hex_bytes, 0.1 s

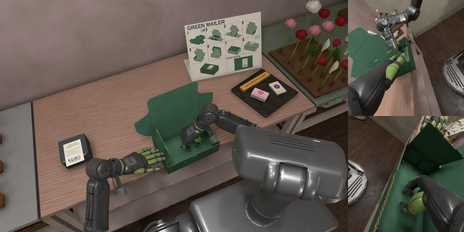R 30 966 546, 16 99 5, -96 17 -22, 23, tips 15 28 124, 24 65 125, 6 67 125, -10 40 66, -22 39 59. L -171 885 386, 9 100 4, -79 10 -60, 30, tips 56 -104 75, 27 -144 96, 5 -153 103, -17 -145 97, -40 -123 85. Base. Camera 1806, -5 80 60, 100 6 0

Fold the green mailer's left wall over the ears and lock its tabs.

800800800800800800AB48008008008008008008008008008008008008008008007CC7867C581780A886B068008008008007FC7F3800800800800800800800800800800800800
